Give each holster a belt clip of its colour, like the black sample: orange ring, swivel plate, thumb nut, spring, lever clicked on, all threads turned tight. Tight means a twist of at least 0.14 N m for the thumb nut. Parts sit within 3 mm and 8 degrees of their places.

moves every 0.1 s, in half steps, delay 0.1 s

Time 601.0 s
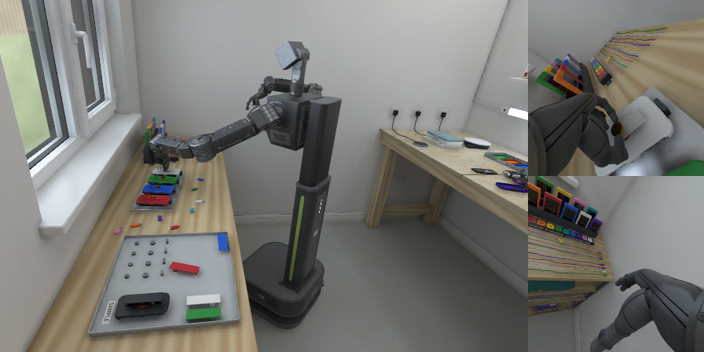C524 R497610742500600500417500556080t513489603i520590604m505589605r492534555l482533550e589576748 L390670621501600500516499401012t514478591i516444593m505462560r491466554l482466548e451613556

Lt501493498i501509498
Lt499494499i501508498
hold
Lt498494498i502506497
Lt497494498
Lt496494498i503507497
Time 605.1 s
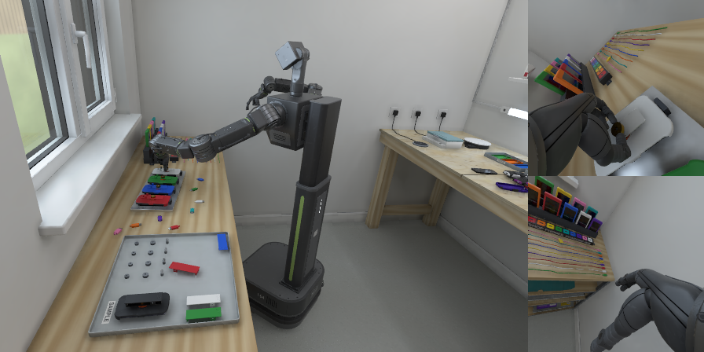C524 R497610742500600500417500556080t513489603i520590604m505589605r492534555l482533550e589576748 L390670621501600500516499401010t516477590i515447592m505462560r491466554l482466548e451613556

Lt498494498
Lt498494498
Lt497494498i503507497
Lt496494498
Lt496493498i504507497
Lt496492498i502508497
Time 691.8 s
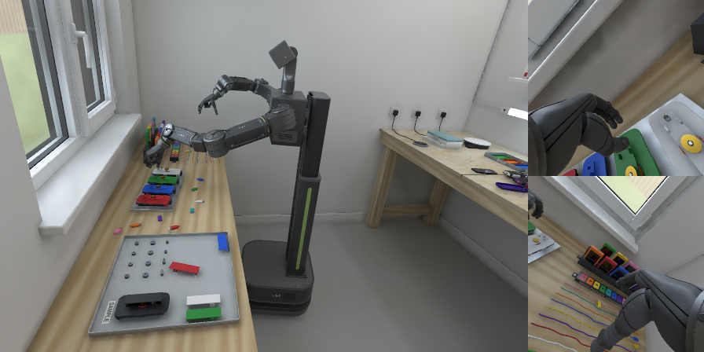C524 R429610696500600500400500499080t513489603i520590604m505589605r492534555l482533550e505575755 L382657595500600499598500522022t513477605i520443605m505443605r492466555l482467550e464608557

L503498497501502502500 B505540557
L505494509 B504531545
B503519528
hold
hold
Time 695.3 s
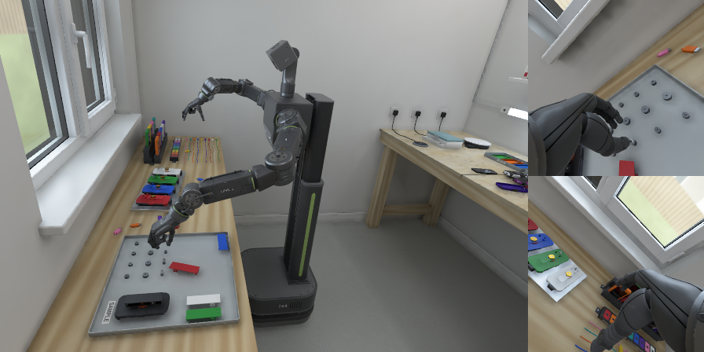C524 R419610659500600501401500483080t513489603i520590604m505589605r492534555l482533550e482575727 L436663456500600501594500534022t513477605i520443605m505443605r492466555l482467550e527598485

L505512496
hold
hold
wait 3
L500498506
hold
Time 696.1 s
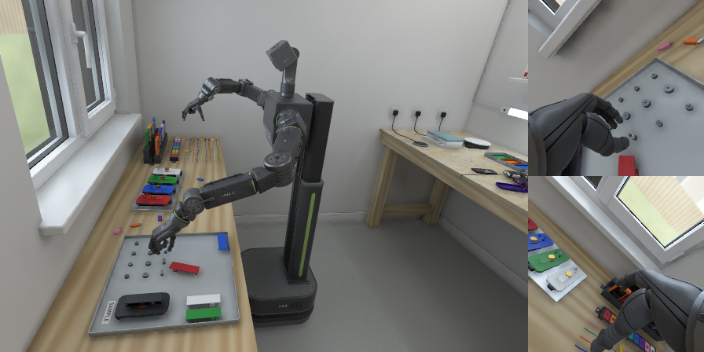C524 R419610659500600501401500483080t513489603i520590604m505589605r492534555l482533550e482575727 L437665455500600500594500534022t513477605i520443605m505443605r492466555l482467550e526599485

hold
hold
hold
L500506500
L498516501e487504503
L497530500
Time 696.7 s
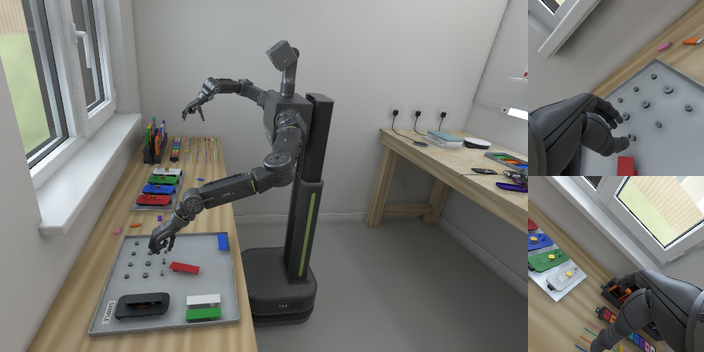C524 R419610659500600501401500483080t513489603i520590604m505589605r492534555l482533550e482575727 L436666455500600500594500534022t513477605i520443605m505443605r492466555l482467550e526599485

L498536501
L502536499
L501532502
L503522500
L503514500
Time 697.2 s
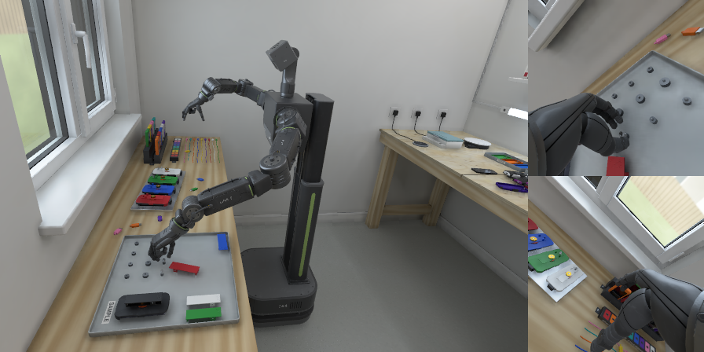C524 R419610659500600501401500483080t513489603i520590604m505589605r492534555l482533550e482575727 L436673455500600500594500534022t513477605i520443605m505443605r492466555l482467550e523602487

hold
hold
hold
Lt500497500i500502500m500503500
Lt500495500i500504500m500505500
Lt500495500i500504500m500506500
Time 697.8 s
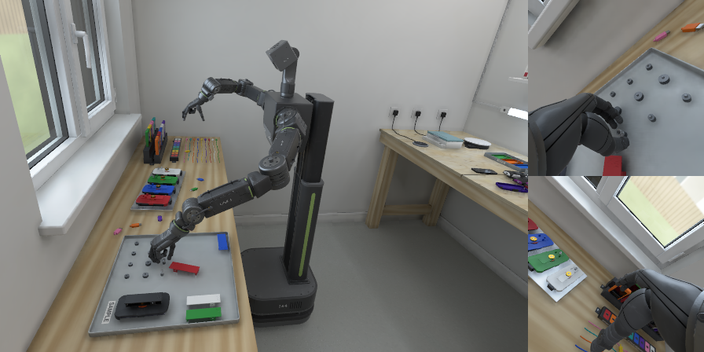C524 R419610659500600501401500483080t513489603i520590604m505589605r492534555l482533550e482575727 L436674455500600500594500534020t513477605i520444605m505444605r492466555l482467550e523603487

Lt500495500i500504500m500506500
Lt500495500i500504500m500506500
Lt499495500i500504500m500506500
Lt499495500i500505500m500506500
Lt500500499i500505500m500501499
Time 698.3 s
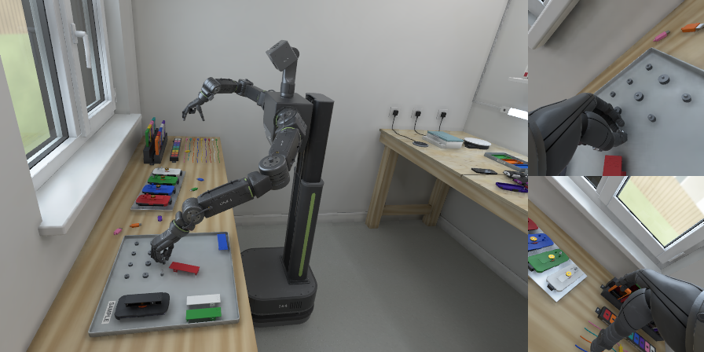C524 R419610659500600501401500483080t513489603i520590604m505589605r492534555l482533550e482575727 L436674455500600500594500534006t513470605i520450605m505452606r492466555l482467550e523603487

Li500505500
Li500505500
Lt500493498i500501499m500505498l500500499
Lt500491498r500500498l501500498
Li499499499m500505499
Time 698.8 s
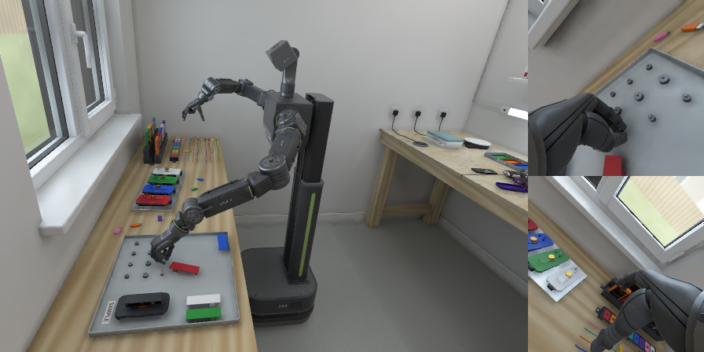C524 R419610659500600501401500483080t513489603i520590604m505589605r492534555l482533550e482575727 L436674455500600500594500534002t513470604i520457605m505453605r492467555l482467550e523603487

L501494502t499495499r500500497l501500498
L501486502
L500474503
L501462502r500499499l500499499
L501446502
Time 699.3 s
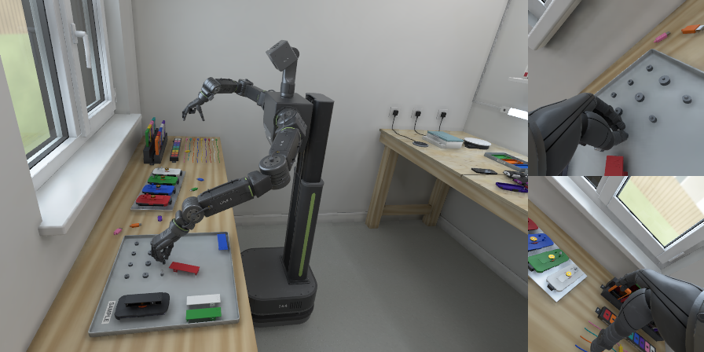C524 R419610659500600501401500483080t513489603i520590604m505589605r492534555l482533550e482575727 L436673455500600500594500534002t513469605i519455605m506453606r492467552l483467547e523602487

L504434502
L501428502
L503432500
L501452502
hold
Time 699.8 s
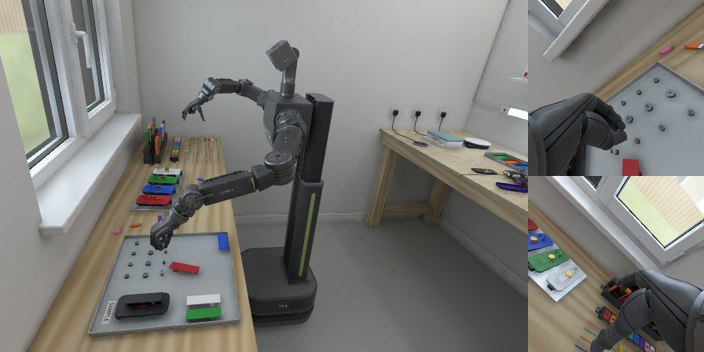C524 R419610659500600501401500483080t513489603i520590604m505589605r492534555l482533550e482575727 L436661455500600500594500534002t513469605i519455605m506454606r492466551l482466546e526597485

hold
hold
hold
L490488525500502500500
L476480552498504501500
L455476591498508501500
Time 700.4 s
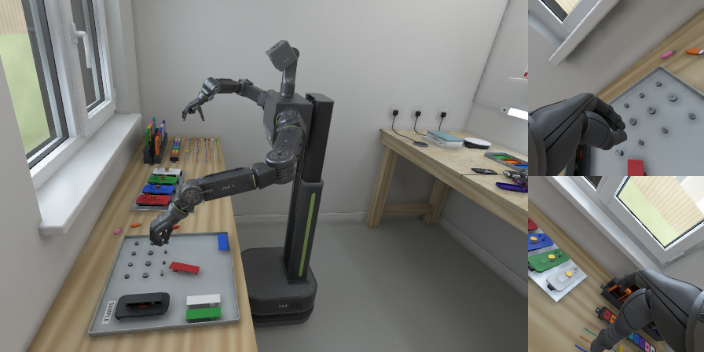C524 R419610659500600501401500483080t513489603i520590604m505589605r492534555l482533550e482575727 L435657456500600500594500534002t513469605i519455605m506454606r492466551l482466546e527596484

L438480619500512500500
L427486639500514500500e446512514
L423490647500516500500t498494498m499506497r499499499
L423494650500516500500l500500499
L423496650500516500500r500499499
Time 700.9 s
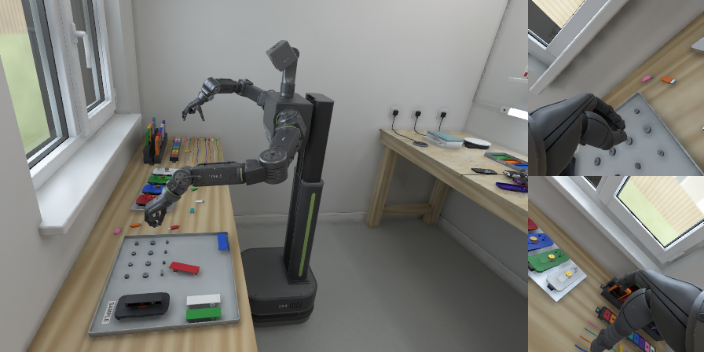C524 R419610659500600501401500483080t513489603i520590604m505589605r492534555l482533550e482575727 L423654479500600500596500527002t513469605i519455605m506454606r492466551l482466546e520598486

L423498650501516502500r500500499
L421498651501516502500
L421498651501514502500e406520556
L423498650500514500500t498495499e403516565
L423502650500514500500e401514574
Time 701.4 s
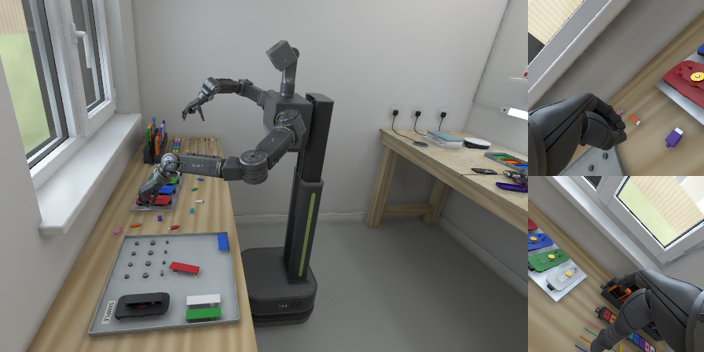C524 R419610659500600501401500483080t513489603i520590604m505589605r492534555l482533550e482575727 L407654509500600500599500516001t513469604i519455605m505454606r492465550l482466545e504603495

L426508647500516500500
L428518640500514503500
L436528625500514503500t499493498
L453534593
L471534559
